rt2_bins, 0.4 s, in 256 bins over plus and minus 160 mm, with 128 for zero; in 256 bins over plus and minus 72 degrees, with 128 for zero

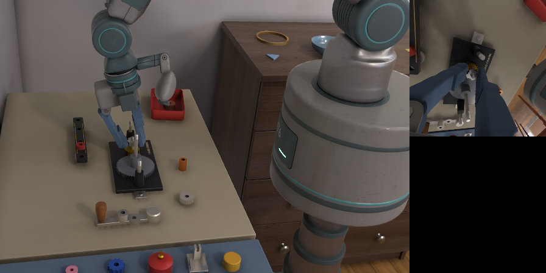R 503 39 48, -23 -3 -97, -97 -12 23, 22. Base. Camera 523 991 652, -15 -84 -52, -99 11 10

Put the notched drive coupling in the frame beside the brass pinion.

0 128 128 121 128 128 128 206 128 128 128
